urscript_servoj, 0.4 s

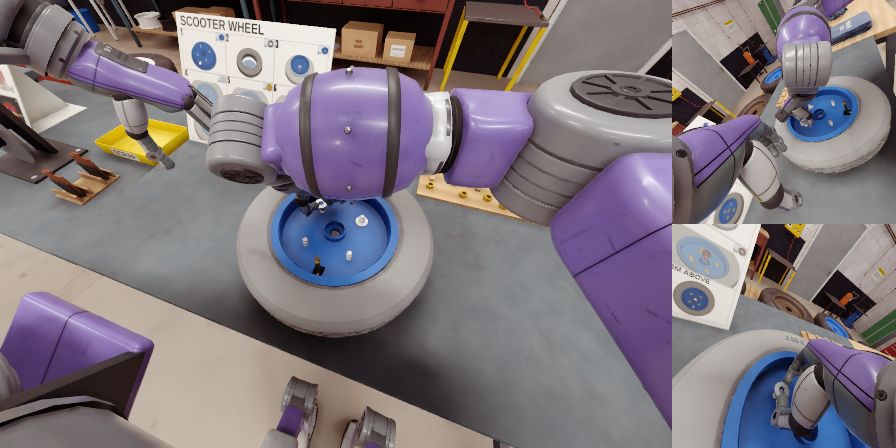R joints 122 -11 -96 94 62 -110 131, 437 140 75, 0 0 -100, 87 -50 0, 8, tips 18 30 107, 18 62 108, 6 44 67, -10 41 60. L joints 151 99 -97 125 112 -75 -22, 373 317 197, 0 0 -100, -64 76 0, 60, tips 15 -9 124, 21 -85 125, 4 -84 125, -12 -85 122. Torso joints 342. Base. Head 19 55. Camera 179 24 411, 55 19 -81, 33 -94 0
servoj([2.1230, -0.1854, -1.6706, 1.6347, 1.0759, -1.9174, 2.2829]) # right
rq_move(234) # right
set_thumb([0.018, 0.030, 0.107]) # right
set_index([0.018, 0.062, 0.108]) # right
set_middle([0.006, 0.044, 0.067]) # right
set_ring([-0.010, 0.041, 0.060]) # right
servoj([2.6298, 1.7304, -1.6979, 2.1779, 1.9601, -1.3085, -0.3820]) # left
rq_move(95) # left
set_thumb([0.015, -0.009, 0.124]) # left
set_index([0.021, -0.085, 0.125]) # left
set_middle([0.004, -0.084, 0.125]) # left
set_ring([-0.012, -0.085, 0.122]) # left
set_torso([0.342])
set_base([0.000, 0.000, 0.0000])
set_head([0.3334, 0.9515])

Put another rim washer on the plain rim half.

servoj([2.1132, -0.1820, -1.6803, 1.6365, 1.0665, -1.9109, 2.2861]) # right
rq_move(255) # right
set_thumb([0.017, 0.032, 0.106]) # right
set_index([0.018, 0.058, 0.107]) # right
set_ring([-0.012, -0.084, 0.122]) # left
